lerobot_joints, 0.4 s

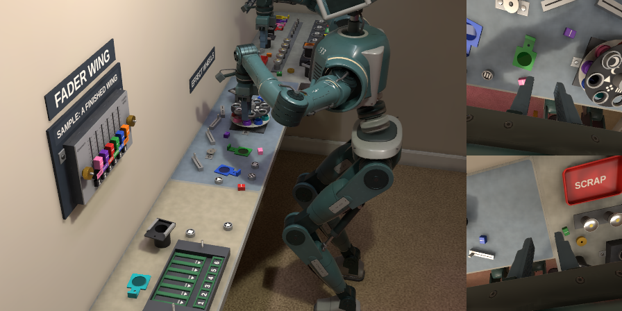R joints 106 62 -83 115 -73 106 -125, 383 -268 1018, -1 0 -100, 0 -100 0, 32. L joints 117 70 -99 128 -72 97 -123, 334 270 980, -1 -2 -100, -1 -100 2, 32. Torso joints 314. Base. Camera -32 1954 1885, 20 -83 -53, -97 -24 0
{"right_j1.pos": 106.5, "right_j2.pos": 62.0, "right_j3.pos": -83.1, "right_j4.pos": 114.6, "right_j5.pos": -73.1, "right_j6.pos": 106.1, "right_j7.pos": -124.6, "right_grip.pos": 29, "left_j1.pos": 117.1, "left_j2.pos": 70.4, "left_j3.pos": -99.0, "left_j4.pos": 127.5, "left_j5.pos": -71.5, "left_j6.pos": 96.9, "left_j7.pos": -122.6, "left_grip.pos": 29, "t1.pos": 314.0, "forward.pos": 0.0, "left.pos": 0.0, "turn_left.pos": 0.0}

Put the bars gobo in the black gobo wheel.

{"right_j1.pos": 106.5, "right_j2.pos": 62.0, "right_j3.pos": -83.1, "right_j4.pos": 114.6, "right_j5.pos": -73.2, "right_j6.pos": 106.1, "right_j7.pos": -124.6, "right_grip.pos": 29, "left_j1.pos": 117.7, "left_j2.pos": 89.1, "left_j3.pos": -96.3, "left_j4.pos": 130.3, "left_j5.pos": -75.0, "left_j6.pos": 105.7, "left_j7.pos": -137.1, "left_grip.pos": 29, "t1.pos": 314.0, "forward.pos": 0.0, "left.pos": 0.0, "turn_left.pos": 0.0}
